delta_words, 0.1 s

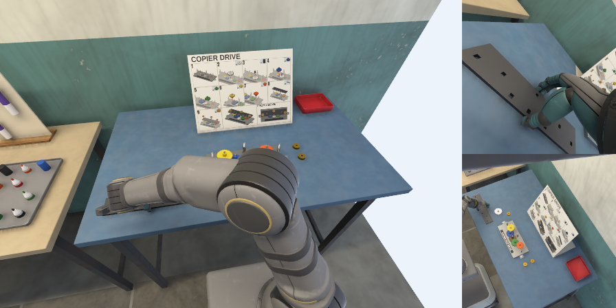R -253 562 339, 0 100 0, -17 0 99, 56, tips 13 4 105, 20 74 106, 6 74 105. Base. Head -9 47. Camera 573, 0 73 69, 100 0 0

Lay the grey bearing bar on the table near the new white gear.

R up 6 tipaway 0 open 10t500494500i500507500m500507500 B500500500
